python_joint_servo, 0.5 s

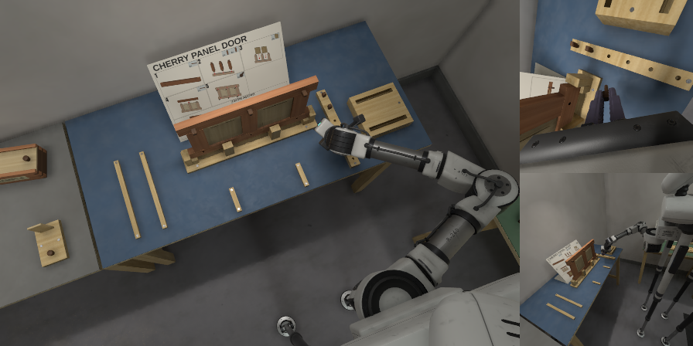R joints 74 94 -105 122 57 -66 -63, 732 -137 99, 46 -15 -88, -79 -53 -32, 11. Torso joints 690. Base. Camera 371 227 1228, 26 -10 -96, -35 -94 0
arm.servo_j([1.299, 1.643, -1.824, 2.129, 0.997, -1.146, -1.099])
arm.gripper.move(0.011)
torso.move(0.690)
base.move(0.000, 0.000, 0.000)

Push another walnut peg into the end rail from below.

arm.servo_j([0.983, 1.584, -1.966, 2.295, 0.470, -1.409, -0.865])
arm.gripper.move(0.000)
